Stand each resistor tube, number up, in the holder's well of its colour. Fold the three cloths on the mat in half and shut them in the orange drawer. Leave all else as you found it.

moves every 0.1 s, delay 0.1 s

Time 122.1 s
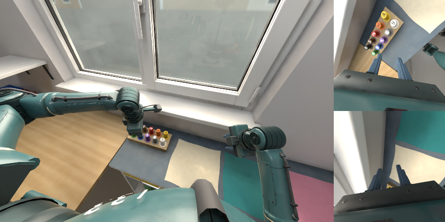C541 R565615327497586550506550414039e569612241 L469603336498597526507526404040e393550309 E515542

B495460464
B494460463
B494460463
B495460464
B495461464
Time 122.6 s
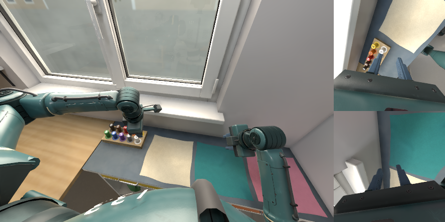C541 R565615328497586550506550414039e569612241 L469603336498597526507526404040e393550309 E515542

B495462465
B495463466
B495465468
B495467469
B496469471
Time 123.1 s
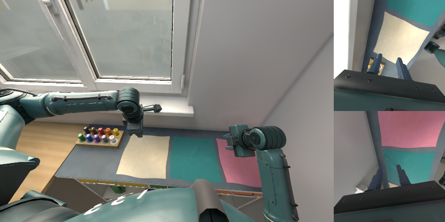C541 R565615327497586550506550414039e569612241 L469603336498597526507526404040e394550309 E515542

B497471474
B497474477
B497477479
R499500500 B498481482
B498484485
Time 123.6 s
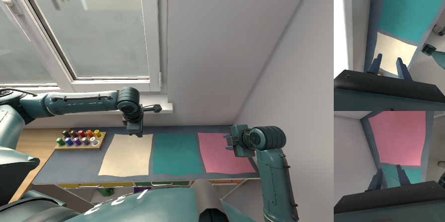C541 R565615328497586550506550414039e570612240 L469603336498597526507526404040e395550309 E515542

B499487488
B499491492
B500495495
hold
hold
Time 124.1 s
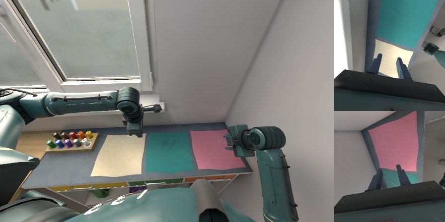C541 R565615328497586550506550414039e571612240 L469603336498597526507526404040e396550309 E515542

hold
hold
hold
E488506
E463517
E434529
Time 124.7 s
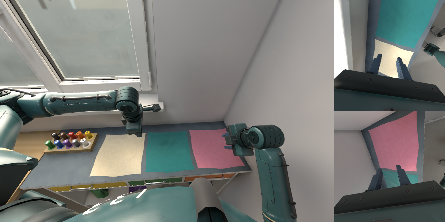C542 R563615329496586550508550414039e571612241 L467603335498597526509526404040e395549307 E514543

E416536
E421534
E445524
hold
hold
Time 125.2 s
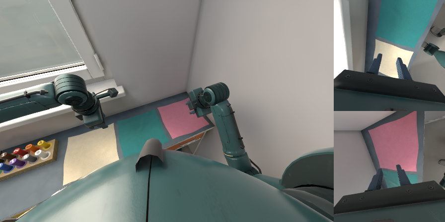C550 R524612347479586546537550422039e562609268 L432600319489597523542526413040e374547268 E493551

hold
hold
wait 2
R502503496501500500500
R505508491502500501500
R510515483504500502500
